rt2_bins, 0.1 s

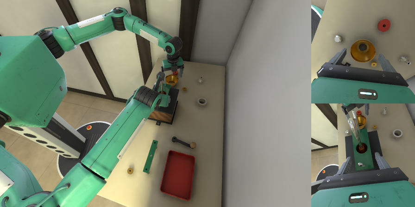R 647 39 954, 15 63 -77, 97 -23 0, 74. L 706 285 867, -1 0 -100, 96 27 -1, 102. Base. Camera 688 -379 1474, -9 60 -80, 100 7 -6

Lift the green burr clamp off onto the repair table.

0 128 128 128 128 128 128 176 134 129 136 134 130 112 110 128 128 128
